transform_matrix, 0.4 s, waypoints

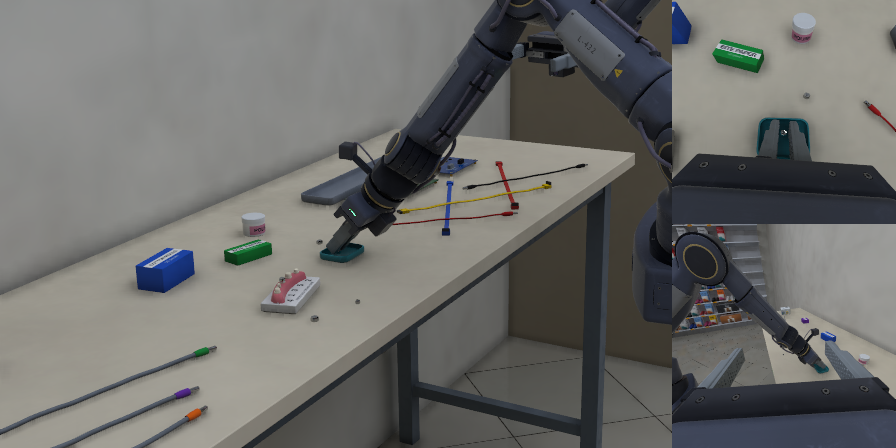R 401 -139 295, 37 93 -7, 93 -37 0, 110. L 655 93 21, 65 -12 -75, -18 -98 0, 13. Camera -107 1685 620, 41 -86 -30, -91 -42 -4
right matrix: 0.029 0.930 0.367 0.401 0.064 -0.369 0.927 -0.139 0.998 -0.004 -0.070 0.295; gripper: 0.110
left matrix: 0.735 -0.178 0.654 0.655 -0.134 -0.984 -0.118 0.093 0.664 -0.001 -0.747 0.021; gripper: 0.013

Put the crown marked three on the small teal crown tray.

right matrix: 0.028 0.930 0.367 0.401 0.064 -0.368 0.927 -0.139 0.998 -0.003 -0.070 0.296
left matrix: 0.744 -0.097 0.662 0.654 -0.074 -0.995 -0.063 0.132 0.665 -0.002 -0.747 0.073
